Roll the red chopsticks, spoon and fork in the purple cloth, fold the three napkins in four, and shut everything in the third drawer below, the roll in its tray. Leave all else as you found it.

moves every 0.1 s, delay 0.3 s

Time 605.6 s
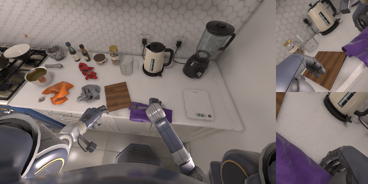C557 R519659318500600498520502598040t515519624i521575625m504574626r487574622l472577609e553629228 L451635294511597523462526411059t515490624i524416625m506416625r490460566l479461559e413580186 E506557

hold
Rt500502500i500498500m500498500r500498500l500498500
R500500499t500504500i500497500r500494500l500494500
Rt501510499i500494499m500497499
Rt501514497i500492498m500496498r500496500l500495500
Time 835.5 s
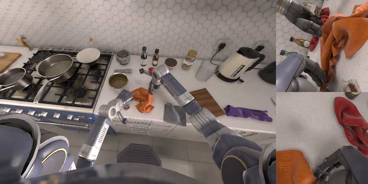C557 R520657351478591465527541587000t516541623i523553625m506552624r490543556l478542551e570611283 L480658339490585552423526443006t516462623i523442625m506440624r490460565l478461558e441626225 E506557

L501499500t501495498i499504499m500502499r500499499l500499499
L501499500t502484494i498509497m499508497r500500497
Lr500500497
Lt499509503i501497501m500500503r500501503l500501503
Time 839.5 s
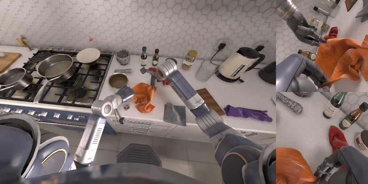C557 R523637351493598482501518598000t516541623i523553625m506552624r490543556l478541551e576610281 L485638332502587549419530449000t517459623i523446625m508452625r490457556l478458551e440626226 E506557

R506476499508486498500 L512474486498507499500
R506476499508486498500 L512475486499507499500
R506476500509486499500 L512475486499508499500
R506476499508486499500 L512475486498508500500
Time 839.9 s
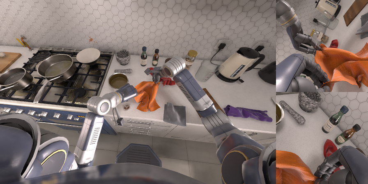C557 R527625352499600495479504598000t516541623i523553625m506552624r490543556l478542551e583608279 L491626325509588546415531458000t517459623i524446625m508452625r490457556l478458551e441627231 E506557

R505477499508486499500e513493498 L512475486498507500500
R504477500508486500500e513492498 L512476487499507500500
R503478501508486500500 L513477487499508500500
R503478501507486501500 L513478487499508500500
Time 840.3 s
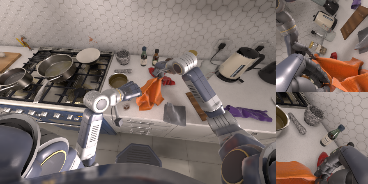C557 R529616352501600506461494592000t516541623i523553625m506552624r490543556l478542551e586607278 L496617320514589544411530466000t517459623i524446625m508452625r490457556l478458551e443629237 E506557

R502478501507486501500 L513478488499508500500
R501479501507486501500 L513478488499508501500
R501479501507485502500 L514479488500508501500
R500480502506485502500 L514480489500507501500
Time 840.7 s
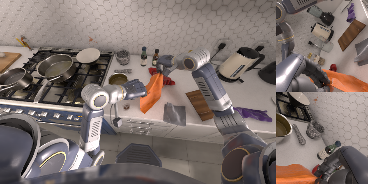C557 R530607353498598518443484580000t515541623i523553625m506552624r490543556l478542551e591604277 L502607315518590541408530476000t517459623i524446625m508452625r490457556l478458551e447629248 E506557

R500480502506486502500 L514481489500507501500
R499481501506486502500 L515482490499507501500
R499484501506486502500 L515483490499507501500
R498485501506486502500 L515484491500507501500
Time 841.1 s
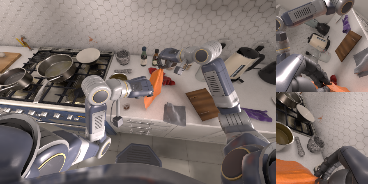C557 R530598355491596526427476564000t515541623i523553625m506552624r490543556l478542551e594601278 L508598310521590538405528486000t517459623i524446625m508452625r490457556l478458551e453628262 E506557

R497486500505486502500 L516486491500507500500
R497488500505487502500 L516487492500506500500
R497490500504488502500 L514489493500505500500
R497491500503490502500 L512491494500505500500
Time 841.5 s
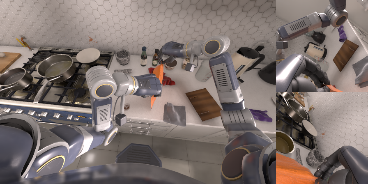C557 R530591356482593532416468545000t515541623i523553625m506552624r490543556l478541551e595599279 L515591306524591535404527496000t517459623i524446625m508452625r490457556l478458551e459623274 E506557

R497493500503492501500e501494505 L510493495500504500500
R497494499503494501500 L507494496500503500500
R498496499502496501500 L505496496
R499498499500497500500 L503498497500501500500i497509497
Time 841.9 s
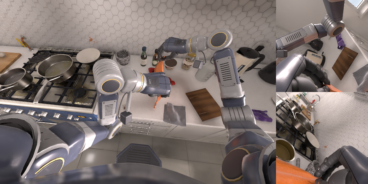C557 R529586356473590533411464528000t515541623i523553625m506552624r490543556l478542551e594597282 L521587303526591533404526504000t518459623i524446625m508452625r490457556l478458551e465619280 E506557

R499499499 L500499498
R498499499
hold
R499499499501500500500
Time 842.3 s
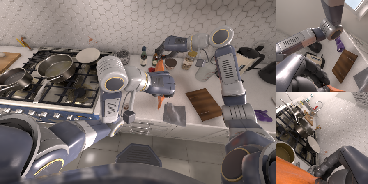C557 R528585357471590533410463522000t515541623i523553625m506552624r490543556l478541551e595595283 L524585303526591532404526506000t517459623i524446625m508452625r490457556l478458551e467618282 E506557

hold
hold
hold
hold
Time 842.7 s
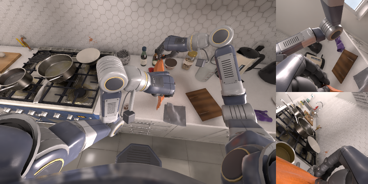C557 R528585357471590534410463522000t515541623i523553625m506552624r490543556l478542551e595595283 L524585303527591532404526506000t517459623i523446625m508452625r490457556l478458551e467618282 E506557

hold
L498499499
hold
hold
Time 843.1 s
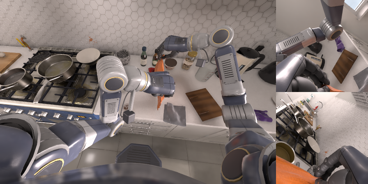C557 R528585357471589534410462522000t515541623i523553625m506552624r490543556l478541551e594595283 L523585303527591532404526506000t517459623i523446625m508452625r490457556l478458551e467618282 E506557

hold
hold
hold
hold
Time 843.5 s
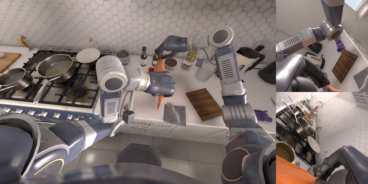C557 R528585357471589534410462522000t515541623i523553625m506552624r490543556l478542551e595595283 L523585303527591532404526506000t517459623i523446625m508452625r490457556l478458551e467618283 E506557

hold
hold
hold
hold
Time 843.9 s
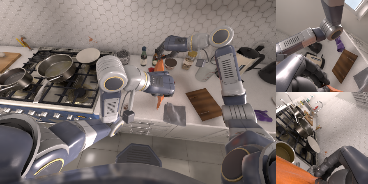C557 R528585357471589534410462522000t515541623i523553625m506552624r490543556l478541551e594595283 L523585303527591532404526506000t517459623i523446625m508452625r490457556l478458551e467618283 E506557

hold
L499500498
R499500498
R500501498 L500501497
R502502498 L502503495
R503503498 L504504493
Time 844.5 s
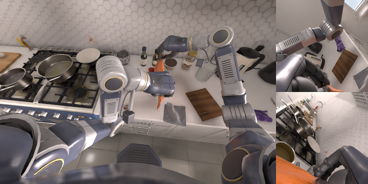C557 R528585356471589534410462522000t515541623i523553625m506552624r490543556l478541551e594595283 L523585302527591532404526506000t517459623i523446625m508452625r490457556l478458551e467618282 E506557

R504504497 L505504492
R505505497 L505504491i498510496m497510495
R505505498 L504504491
R504504498 L504504492
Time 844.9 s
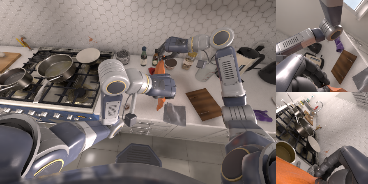C557 R530587356471589534410462522000t515541623i523553625m506552624r490543556l478541551e595597281 L525587300527591533404526506000t517459623i523445625m508452625r490457556l478458551e467619280 E506557

R502503498 L502503494
R501501499 L501502495
hold
hold
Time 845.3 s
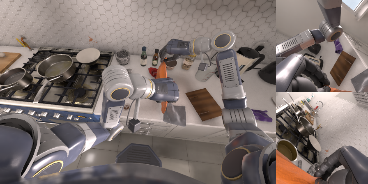C557 R532589355471589534410462522000t515541623i523553625m506552624r490543556l478541551e595598280 L527589298526591533404526506000t517459623i523447625m508453625r490457556l478458551e466620279 E506557

hold
hold
hold
hold
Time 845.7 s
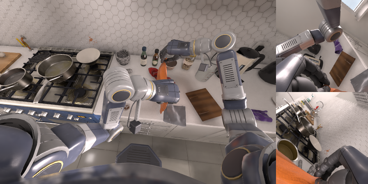C557 R532589355471590534410463522000t515541623i523553625m506552624r490543556l478542551e595598279 L527589298526591533404526506000t517459623i523447625m508453625r490457556l478458551e466620278 E506557

hold
hold
hold
hold
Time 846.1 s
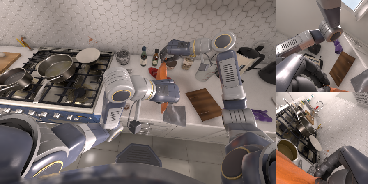C557 R532589355471590534410463522000t515541623i523553625m506552624r490543556l478542551e595598279 L527589298526591533404526506000t517459623i523447625m508453625r490457556l478458551e466620278 E506557

hold
hold
hold
hold
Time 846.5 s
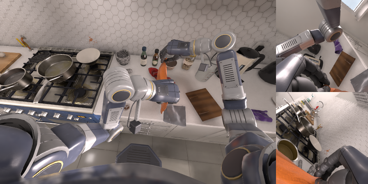C557 R532589355471590534410463522000t515541623i523553625m506552624r490543556l478542551e595598279 L527589298526591533404526506000t517459623i523447625m508453625r490457556l478458551e466620278 E506557

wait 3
R499501499
R499504499 L498501497
R499507498 L498503497
R498510497 L498504496
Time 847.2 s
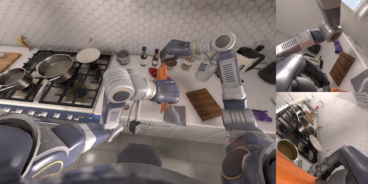C557 R532589355471590534410463522000t515541623i523553625m506552624r490543556l478541551e595598279 L527589298526591533404526506000t517459623i523447625m508453625r490457556l478458551e466620278 E506557

R498514496 L498504495
R498515495 L497505495
R498514495 L497505496
R498512496 L498505496500501501500
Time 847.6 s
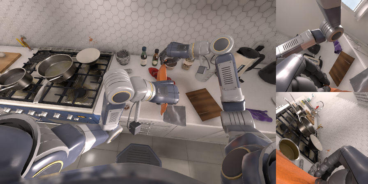C557 R532592354471590534410462522000t515541623i523553625m506552624r490543556l478541551e594601277 L527590297526591533404526506000t517459623i523447625m508453625r490457556l478458551e465621276 E506557

R498509497 L498503497
R498506498 L498502498
hold
R499500499
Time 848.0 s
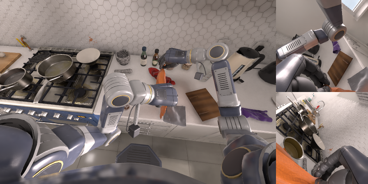C557 R531598353471589534410462522000t515541623i523553625m506552624r490543556l478542551e593605274 L527593296526591532404525506000t517459623i523447625m508453625r490457556l478458551e463623274 E506557

L499499498
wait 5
R499501498 L499501498
R498504498 L498504497
R497507497e501502496 L497507496500500499500
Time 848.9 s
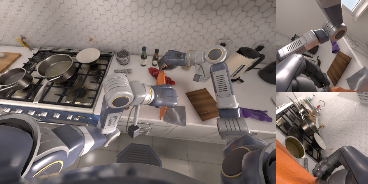C557 R531600352471589534410462522000t515541623i523553625m506552624r490543556l478541551e592606273 L526593296526591532403525507000t517459623i523447625m508453625r490457556l478458551e463623273 E506557

R495510495 L496510495
R493511495 L494512495
R491512496 L491512495501499500500
R488511497 L488510496
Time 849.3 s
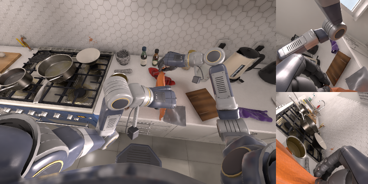C557 R530603351471589534410462522000t515541623i523553625m506552624r490543556l478542551e592607271 L526596295527591532404526507000t517459623i523447625m508453625r490457556l478458551e459625269 E506557

R486508498500500501500 L486508498500500501500
R484506500 L485507499
R483505501500499501500 L484506500500500501500
R482505500 L483505500500500501500
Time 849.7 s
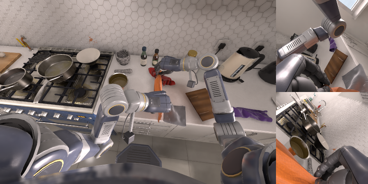C557 R527607350471589534410462522000t515541623i523553625m506552624r490543556l478541551e590610269 L522601294526591533404526506000t517459623i523447625m508453625r490457556l478458551e455627263 E506557

R482506500500499501500 L483505499500500502500
R482505500 L484505499
R483505500501499501500 L484505500500500501500
R483505500 L484505500500500501500
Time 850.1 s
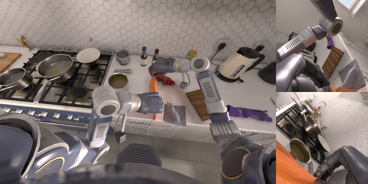C557 R519610351469589533410461521000t515541623i523553625m506552624r490543556l478541551e587611270 L515604294525591533403524506000t517459623i523447625m508453625r490457556l478458551e451629258 E506557

R483506500 L484506499500500502500
R484507500500499501500 L485508499500501502500
R485508500 L486509500500501502500
R487509501500499501500 L486511500500500502500
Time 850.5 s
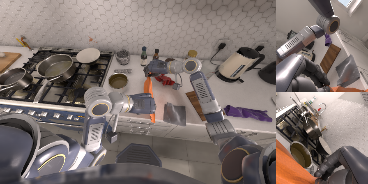C557 R512613351468589533410460520000t515541623i523553625m506552624r490543556l478541551e585612272 L508606295523591533403522506000t517459623i523447625m508453625r490457556l478458551e448629253 E506557

R488511501500499502500 L487512500500500503500
R488511500501499502500 L488512500500501503500
R488512500501499501500e497501501 L488512499500501502500
R488512500500498501500 L488513499500501502500
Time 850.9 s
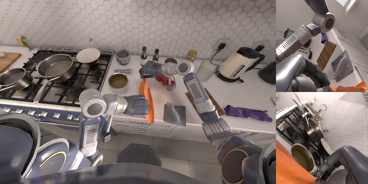C557 R506617352466588532411459518000t515541623i523553625m506552624r490543556l478541551e582613272 L502611295520592533402519507000t517459623i523447625m508453625r490457556l478458551e446629246 E506557

R488511500500498502500 L488513500501501503500
R488511500 L488513500500501503500
R488511501500499501500 L488513500500500503500
R488511500500499501500 L488513499500500503500
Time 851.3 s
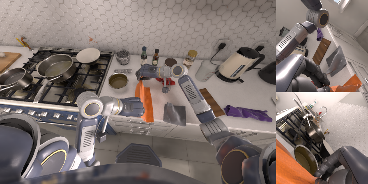C557 R501622352463587532411457516000t515541623i523553625m506552624r490543556l478541551e580614272 L497616296518593533402516508000t517459623i523447625m508453625r490457556l478458551e444629239 E506557

R488511500500499502500 L488513499500501502500
R489510500 L490511500500501502500
R491509500500499501500 L492509500
R494506500 L494507499501500502500
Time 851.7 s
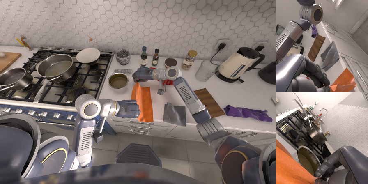C557 R496627353461587531412455515000t515541623i523553625m506552624r490543556l478541551e577615273 L492622296514593533401512509000t517459623i523447625m508453625r490457556l478458551e443628232 E506557

R497503500 L496504499
L498501499
hold
hold
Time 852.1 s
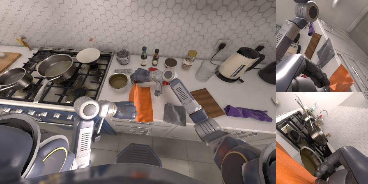C557 R492631353459586530412454514000t515541623i523553625m506552624r490543556l478541551e575616273 L489626296512593534401509509000t517459623i523447625m508453625r490457556l478458551e442627228 E506557

hold
hold
L501500498
hold
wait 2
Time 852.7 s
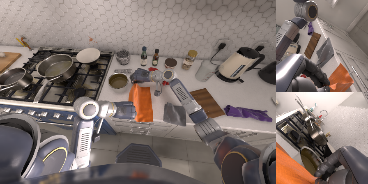C557 R492631353459586530413454514000t515541623i523553625m506552624r490543556l478541551e575616273 L488626297512593534401509509000t517459623i523447625m508453625r490457556l478458551e442627228 E506557

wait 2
R500500498501500501500 L501499497
R500500496 L502500495500500502500
R501500493501499502500 L504501493500501504500
R502501492501498502500 L506502491500501505500
R503503492501499503500 L508504491500500505500
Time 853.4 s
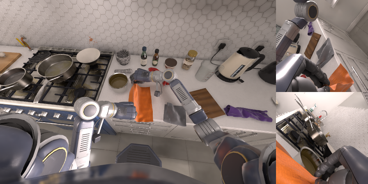C557 R492631353459586531413453514000t515541623i523553625m506552624r490543556l478541551e575616273 L489626296511593534401509509000t517459623i523447625m508453625r490457556l478458551e442626227 E506557

R504505493500499503500 L510506492500500506500
R505506495500498503500 L511507493501501506500
R506507497500499503500 L511508496501501505500
R506509498500499503500 L512509497501500505500
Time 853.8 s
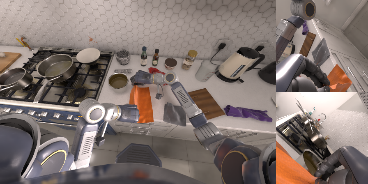C557 R493632350455584531414450512000t515541623i523553625m506552624r490543556l478541551e574619269 L491628293504594534401501510000t517459623i523447625m508453625r490457556l478458551e440626228 E506557

R506509499 L512509498501500505500
R507508499500499502500 L512510498501501505500
R507508499500499503500 L512510498501501505500
R507509499500499503500 L512510498501500505500
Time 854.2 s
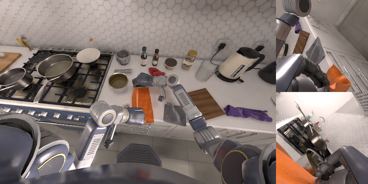C557 R495635349451582530416446510000t515541623i523553625m506552624r490543556l478541551e573620265 L496632292497593535401492511000t517459623i523447625m508453625r490457556l478458551e438627230 E506557

R506509499500499502500 L512509498501500505500
R506507499500499502500 L511508498501501504500
R505506499500499502500 L509507498501501503500
R503504500500499501500 L506505498500500502500
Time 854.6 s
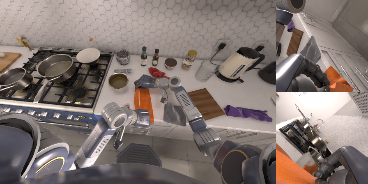C557 R498639349447580529418443509000t515541623i523553625m506552624r490543556l478541551e573621263 L501636292489592537402484511000t517459623i523447625m508453625r490457556l478458551e438628234 E506557

R501502500 L504503498500500502500
R500501499
hold
hold
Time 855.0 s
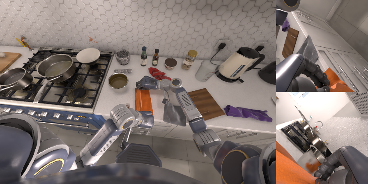C557 R500641349445579528420441508000t515541623i523553625m506552624r490543556l478541551e572622263 L504639291485592537403480511000t517459623i523447625m508453625r490457556l478458551e439628238 E506557

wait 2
R501500500500500501500 L500501499
R501501501500499501500 L502502500
R502503501 L504504500500500501500
R503504502500499501500 L506506501501500502500
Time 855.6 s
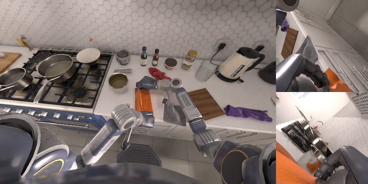C557 R500642349445579528420441508000t515541623i523553625m506552624r490543556l478541551e572622263 L505639291485591538403479511000t517459623i523447625m508453625r490457556l478458551e439628239 E506557

R505506503500498502500 L508508501501500503500
R506506503500497502500 L510509501501500503500
R506507504500497502500 L510509502501500502500
R505507504500498502500 L510509502501500502500
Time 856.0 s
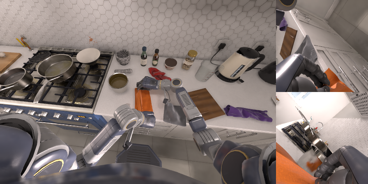C557 R501643349444578527420440507000t515541623i523553625m506552624r490543556l478541551e572621264 L506641292483591538403477511000t517459623i523447625m508453625r490457556l478458551e440629240 E506557

R505507503500498502500 L510510502501499503500
R506507503500498502500 L509510502501499503500
R505507503500497502500 L509510502500500503500
R505507503 L510510502500500502500
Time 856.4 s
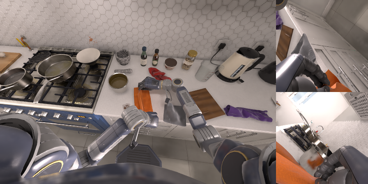C557 R503647351440576525422438504000t515541623i523553625m506552624r490543556l478541551e572620267 L510645294479590539404473511000t517459623i523447625m508453625r490457556l478458551e441629243 E506557

R505508504500498501500 L509511502500499502500
R505509503500498502500 L509511501500499503500
R505509502500498502500 L508511501501500503500
R505508502501498501500 L508510502501500502500
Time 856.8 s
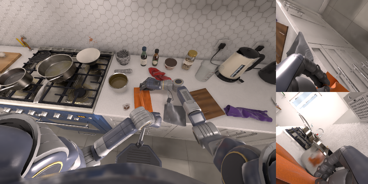C557 R506650352437575523424435502000t515541623i523553625m506552624r490543556l478541551e572618270 L514650295475588540405469510000t517459623i523447625m508453625r490457556l478458551e444629247 E506557

R504506502501498501500 L507509501500499502500
R503505501 L506507500
R502503501500499500500 L504505500500500501500
R501502501 L502503499
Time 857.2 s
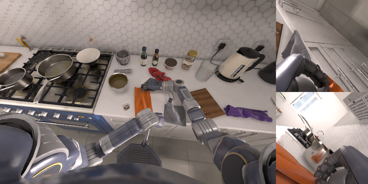C557 R508654354435573521425433499000t515541623i523553625m506552624r490543556l478541551e571616275 L518655297470587540407464508000t517459623i523447625m508453625r490457556l478458551e447629251 E506557

R500501500 L501501499
hold
R499499499500500500500
hold
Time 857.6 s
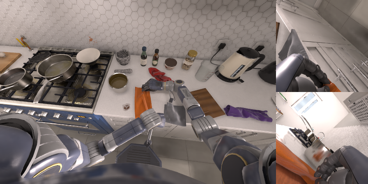C557 R509656354434573520426433498000t515541623i523553625m506552624r490543556l478541551e571615276 L520657297469586540408463508000t517459623i523447625m508453625r490457556l478458551e447629252 E506557

hold
Rt501513496i499493497m500495498r500499502l500500501 Lt500486495i499506498m498506496r500501502l500501501
Rt500503499i500499499m500501500r500499503l501499503 Lt499497499i500501500m499497499r500501504l500501503
Rt500496501i500504500m500504501r500498508l501498507 Lt498504501i500497501m499492500r500503507l501503506
Rt499495501i500504500m500504501r500499505 Lt498506501i500497500m499491500r500502507l501502507
Rt499495501m500504501 Lt497506501i500497500m499492501r500501505
Rt500495500i500504500m500504500r500500502l500500502 Lt499505501i500496500m500494501
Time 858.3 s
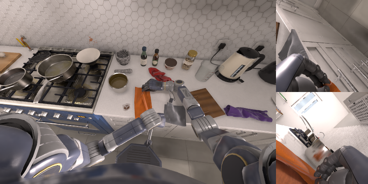C557 R509656354434572520426433498000t516541623i524553625m506553625r490542557l478541552e571615276 L520657297469586540407463508000t517458623i524446625m507452625r490458558l478459552e447629252 E506557

Rt500497500 Lt500503500m500497500r500500502
Rr500500502 Lt500501500
hold
Rt500498500i500502500m500503500r500499501 Lt500502500i500498500m500498500
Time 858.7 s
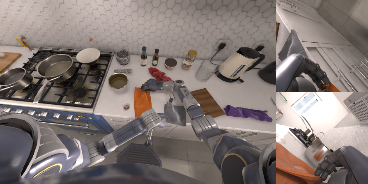C557 R509656354434572520426433498007t515536624i524558625m506558625r490541563l479539558e571615276 L520657297469586540407463508008t515465625i524442626m506442625r490460565l479461559e447629252 E506557

Rr500499501
Rt500498500m500502500
hold
Rt500497500i500503500m500503500 Lt500504500i500496500m500496500
R500499499 L500500499
R501499499t500497500i500503500m500503500
R504499499 L502499499t500502500i500498500m500498500
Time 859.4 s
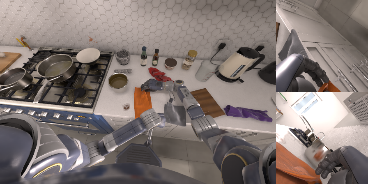C557 R509656354434573520426433498015t515532624i523561625m506562625r490540566l478539559e571615276 L520657297469586540407463508014t515468625i523439626m506438625r490460566l479461559e447629252 E506557

R506499499 L505498499
R510498499e507496502 L507498499
R514498500 L507499499
R516498500 L508499499
